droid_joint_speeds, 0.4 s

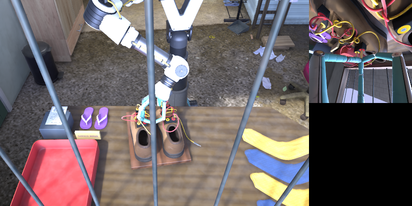R joints 105 31 -127 104 -118 90 -113, 556 -282 937, 35 -61 -71, 93 26 25, 0, tips 0 -4 166, 4 5 167, -3 4 168. Torso joints 402. Base. Camera 1298 -304 1835, -69 8 -72, 14 99 -2

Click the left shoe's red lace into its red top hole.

[0.07, 0.02, 0.02, 0.04, 0.04, 0.03, -0.03, 0.85, 0.000, 0.000, 0.000, 0.000, 0.000, 0.000, 0.000, 0.000, 0.000, 0.000, 0.000, 0.000, 0.000]
